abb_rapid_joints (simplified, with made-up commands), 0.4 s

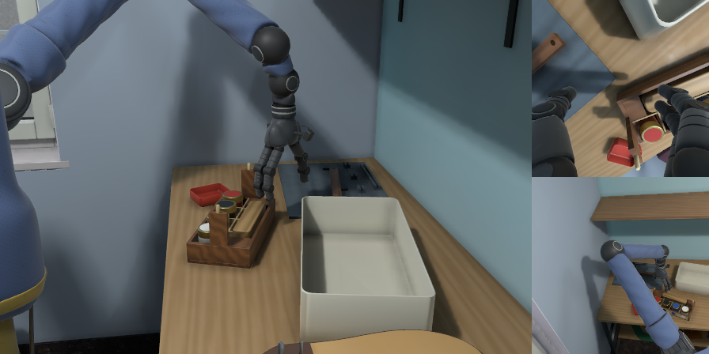R joints -26 130 -121 113 52 23 -15, -147 -845 100, -2 1 -100, -22 98 1, 136, tips 0 -86 177, 15 72 178, -15 73 178. Torso joints 546. Base. Camera -1210 -5 616, 76 -56 -34, -60 -80 -1
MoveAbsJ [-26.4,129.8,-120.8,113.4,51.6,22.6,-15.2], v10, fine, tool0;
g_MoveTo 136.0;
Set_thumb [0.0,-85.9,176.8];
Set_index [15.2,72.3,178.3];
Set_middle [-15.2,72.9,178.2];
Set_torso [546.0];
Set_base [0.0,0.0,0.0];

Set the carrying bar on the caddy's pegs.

MoveAbsJ [-21.7,128.7,-115.4,100.5,45.8,28.9,16.8], v300, fine, tool0;
g_MoveTo 101.2;
Set_thumb [0.0,-68.0,176.9];
Set_index [15.2,53.6,178.2];
Set_middle [-15.2,54.0,178.1];
